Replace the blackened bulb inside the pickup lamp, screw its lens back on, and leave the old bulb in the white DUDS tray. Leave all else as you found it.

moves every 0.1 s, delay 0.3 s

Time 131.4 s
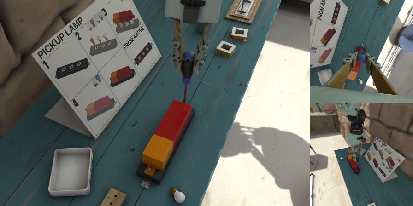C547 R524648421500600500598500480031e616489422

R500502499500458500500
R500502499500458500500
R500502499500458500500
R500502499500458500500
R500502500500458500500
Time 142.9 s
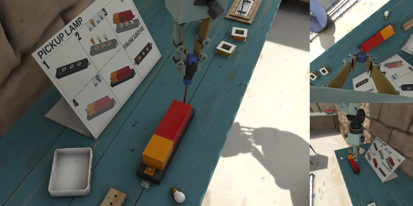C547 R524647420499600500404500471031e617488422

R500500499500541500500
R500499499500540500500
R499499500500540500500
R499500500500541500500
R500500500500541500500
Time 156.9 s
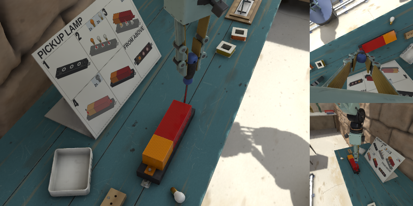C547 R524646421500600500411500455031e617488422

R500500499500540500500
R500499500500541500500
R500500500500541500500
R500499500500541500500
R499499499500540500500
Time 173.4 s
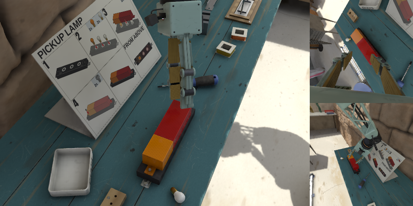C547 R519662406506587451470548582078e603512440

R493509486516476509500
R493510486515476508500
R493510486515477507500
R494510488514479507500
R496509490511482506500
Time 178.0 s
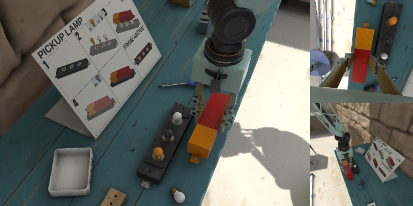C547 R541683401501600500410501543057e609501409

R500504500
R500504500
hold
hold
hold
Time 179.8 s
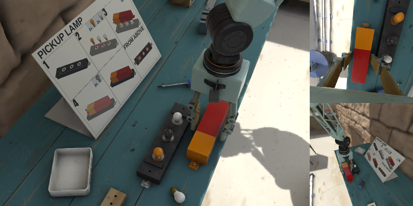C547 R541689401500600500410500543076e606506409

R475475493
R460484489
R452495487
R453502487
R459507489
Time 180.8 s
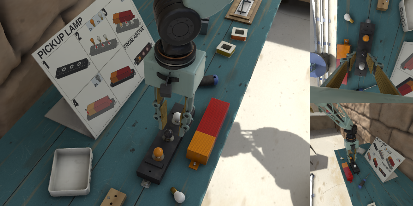C547 R513677394502600500410502543046e601516405

R500508500
hold
hold
R500500500500500500473
hold
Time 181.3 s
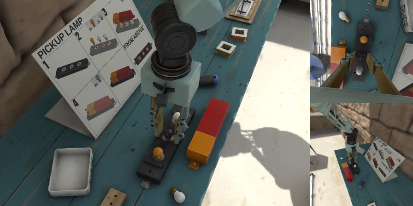C547 R511684393500600500410500543046e599522405

hold
hold
hold
hold
hold
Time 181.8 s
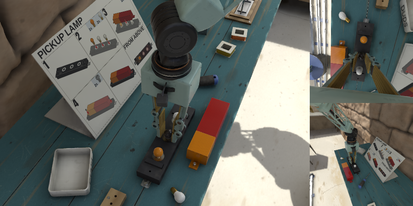C547 R511684393500600500410500543026e599522405

hold
R500500500500482500500
R500499500500465500500
R500499500500459500500
R500499500500459500500
R500498500500458500500
R500498500500458500500
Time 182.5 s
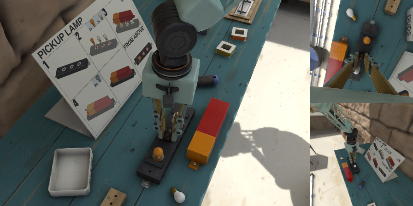C547 R511684393500600500402500518024e599521405

R500498500500458500500
R500497500500459500500
R500497500500459500500
R500497500500462500500
R500498500500476500500
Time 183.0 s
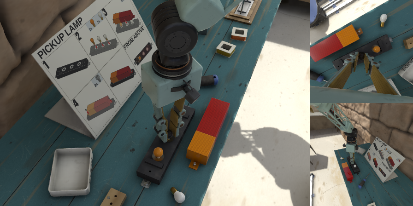C547 R511684393500600500418500443024e599521405

R500501500500491500500
hold
hold
R500491500
R499482500
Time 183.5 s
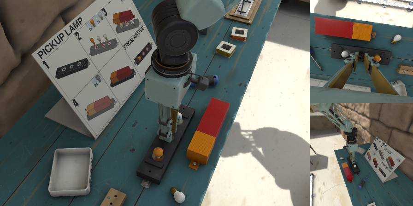C547 R511683393500600500457500410024e599521405

R491477497500499502500
R480480492501497504500
R468483487502495507500
R459487483503494510500
R454492481503493512500
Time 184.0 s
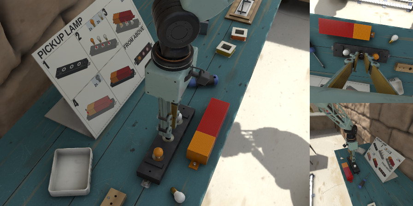C547 R510677393498600500458499409024e601517405

R452495480503493513500
R452498481503493514500
R451499480503493514500
R451502480503493514500
R451504480503493514500
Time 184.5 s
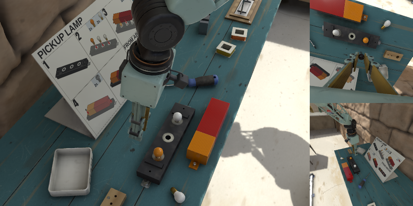C547 R489670385485599504469499405024e599523398

R453506481502492514500
R454507482502493514500
R460508484502494513500
R467508487502495512500
R476506491501496510500
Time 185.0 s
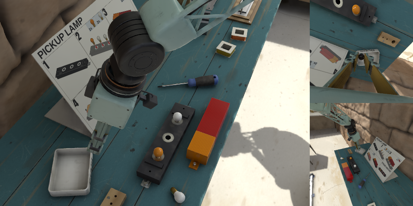C547 R463671375466594506482499402024e595538392

R483505494500497507500
R491503497500498504500
R497502499
hold
hold
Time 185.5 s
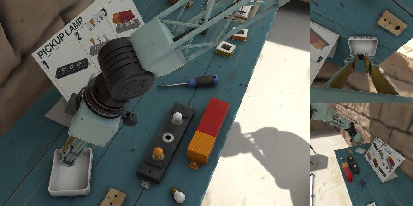C547 R448675369452587505490500400024e592550388

R499510500
R499519500
R498526500
R500525500500501501500
R503518499
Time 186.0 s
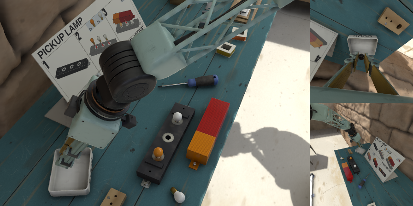C547 R447676368450587504491500400024e592551388

R507511499
R509505499
R508506500
R507508500
R506508500500500498518
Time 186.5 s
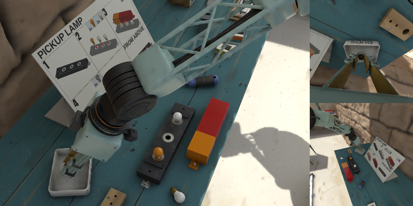C547 R448687368450586505490500401024e591557388

R504506500
R501504500
hold
hold
hold
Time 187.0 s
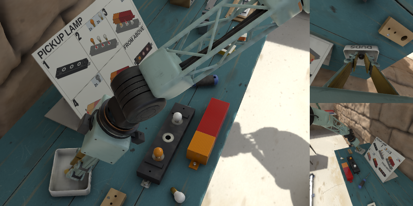C547 R451689368450586505490500400032e592555387

hold
hold
hold
hold
R500491500
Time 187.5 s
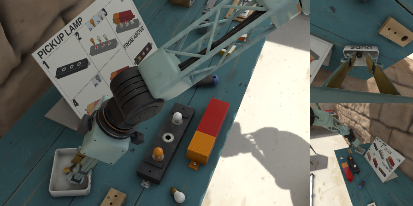C547 R451690368450587505490500400042e591556387

R501481500
R504472499500501500500
R510473497501504500500
R522479493501508500500
R533486490501513501500
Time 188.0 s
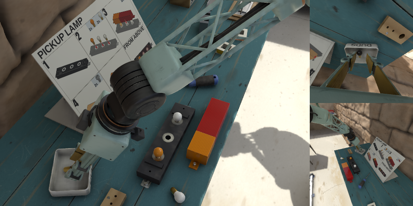C547 R451684368450586505490500401042e592552387

R539491489502515501500
R542493488502517500500
R544495488502518500500
R548498487502519499500
R550500486503520499500
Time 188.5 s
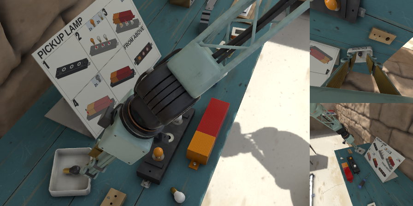C547 R466675363449585514472499404042e599535380

R551502486503520500500
R551504486503520500500
R552507486503520499500
R549508486502520499500
R543509488502518499500
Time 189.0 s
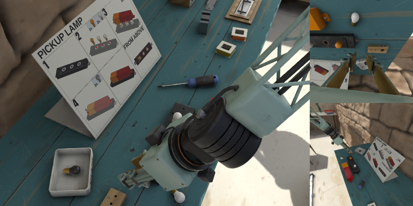C547 R492675356454583531442498419042e608524366

R536509491502515499500
R527508493502512499500
R519506495502508499500
R509504497
hold
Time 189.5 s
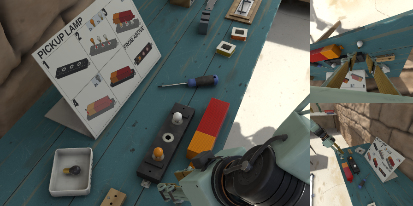C547 R514679349464582544421498439042e615523352

R500501500500501499500
hold
R500503500
R500512501
R500520501
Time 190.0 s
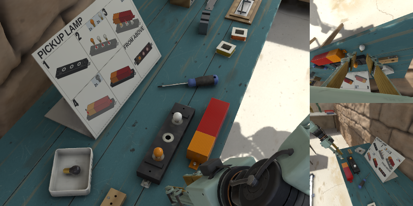C547 R518680348467582547417500444042e616525349

R500521500
R500517499500500500500
R500514499
R500511500
hold
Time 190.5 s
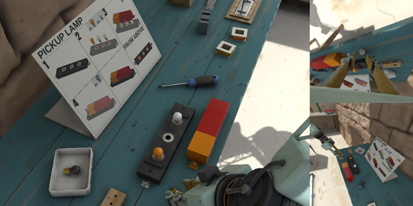C547 R518687348468582548417500444042e614530348

R500502500
hold
R500500500500500500477
hold
hold
hold
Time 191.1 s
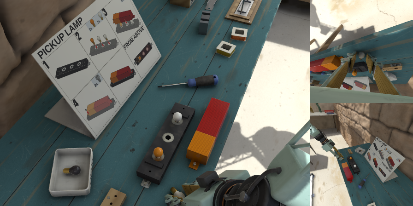C547 R518691348468582548417500444042e613534347

hold
hold
hold
R500500500500500500495
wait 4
R500490500
R500480501499501499500
R500475507495505496500
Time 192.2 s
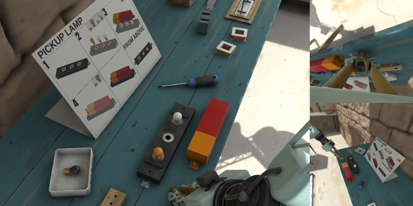C547 R518691348468582548417500444024e613534347

R498479515490509493500
R497483523484513489500
R497484527480515487500
R497487529476515487500
R496489529474514488500
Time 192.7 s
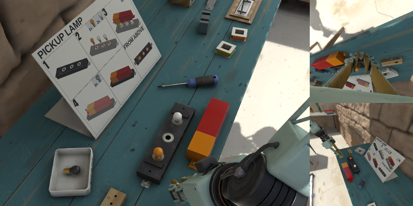C547 R518682351474586544414500449024e614526353

R496490530472513489500
R495492531471513490500
R495493532470514492500
R494493533470514495500
R495494533470515497500
